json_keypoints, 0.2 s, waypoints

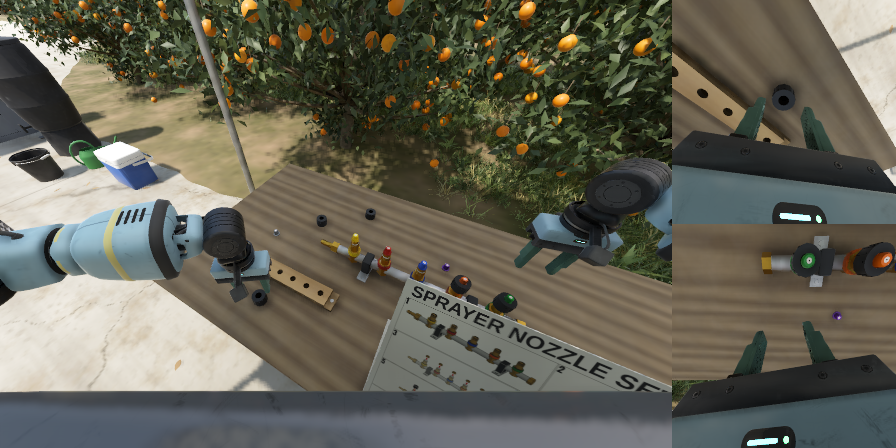R 420 -433 166, 0 0 -100, 28 96 0, 51. L 417 202 64, 0 0 -100, -10 100 0, 50. Base. Camera 147 0 576, 69 0 -72, 0 -100 0
{"right": {"points": [419.7, -433.3, 286.0, 409.9, -466.6, 165.8, 429.6, -398.9, 166.2]}, "left": {"points": [417.5, 201.7, 184.5, 414.1, 236.8, 64.6, 420.9, 167.3, 64.4]}, "base": [0.0, 0.0, 0.000]}

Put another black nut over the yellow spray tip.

{"right": {"points": [419.3, -433.1, 286.0, 409.5, -466.6, 165.9, 429.4, -398.9, 166.1]}, "left": {"points": [418.1, 201.7, 180.5, 414.6, 236.8, 60.6, 421.4, 167.3, 60.4]}, "base": [0.0, -0.1, 0.000]}
